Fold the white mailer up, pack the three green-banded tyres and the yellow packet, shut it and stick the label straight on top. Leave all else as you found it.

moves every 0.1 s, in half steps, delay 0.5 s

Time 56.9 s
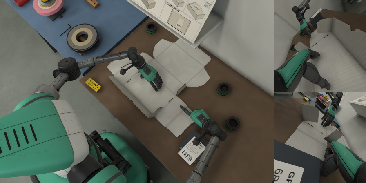C568 R545798324494599510446488583056t517522606i526641600m506544574r490540566l479539560e517747234 L487794380502600500425502566096t515512623i521394624m503393625r487393622l472396602e391742380

R491504512e503496501 Lm499503502
R495502508
R495490508506500506500
R495478508513500511500
R495470508523500514500 Lm499502501
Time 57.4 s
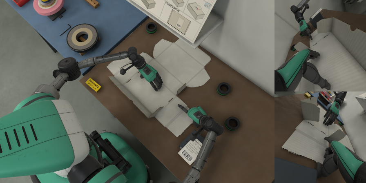C568 R543798326499600503445497583058t516519607i526641600m506544574r490540566l479539560e517746236 L488794380502600500425502567096t515512623i521394624m504393625r487393622l472396602e391742380

R494468509528500518500 Lt500501500
R492468510531500521500
R491468512531500521500 Lm499501502
R488468514529500520500
R484468519528500518500 Lm499500502
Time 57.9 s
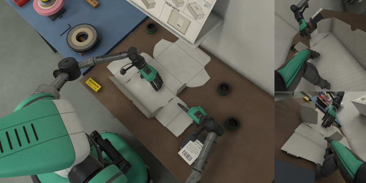C568 R542795327494599509445489583060t516517608i526641600m506544574r490540566l479539560e518746235 L488794380502600500425502567096t515512623i521394624m504394625r487393622l472396602e391743380

R478472525520500514500
R473474533510498508500 Lm500499502
R467474539502498503500
R463472543495500499500 Lm500498502
R457462549486500492500e515476517
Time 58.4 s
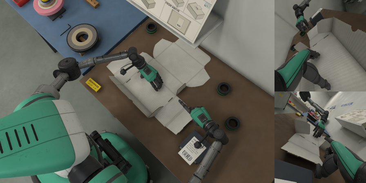C568 R540784329476590537451456575060t516518607i526641600m506544574r490540566l479539560e515750231 L488794380502600500425501566096t515513623i521394624m504395625r487393622l472396602e391743380

R455450553479500489500
R453446557481500488500
R446454561485500490500 Lm499500501
R445466564
R449480559
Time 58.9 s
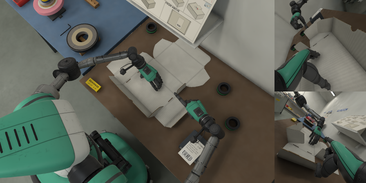C568 R533776336475589538451455574057t516520606i526641600m506544574r490540566l479539560e515750232 L488793380502600500425502566096t515513623i521394624m504394625r487393622l472396602e390743380

R471492537500500500500
R492498514 Lt500499500
hold
hold
hold
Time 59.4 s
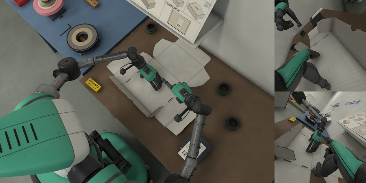C568 R518765351483595526448469579056t516521607i526641600m506544574r490540566l479539560e519743243 L487794380502600500425502566096t515513623i521394624m504393625r487393622l472396602e390742380

hold
R503500501
hold
R504500502
hold
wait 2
